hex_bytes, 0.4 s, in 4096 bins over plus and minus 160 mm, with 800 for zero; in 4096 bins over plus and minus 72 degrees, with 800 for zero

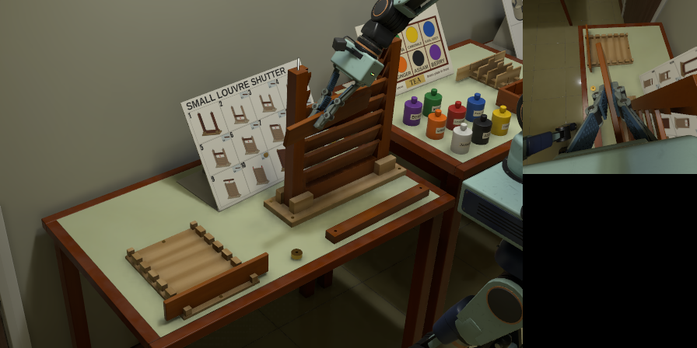R 139 839 1518, -55 80 -25, -65 -22 72, 10. Base. Camera 1169, 0 55 84, 100 -1 0

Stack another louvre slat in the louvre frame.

52899839675980480FFF2800800800
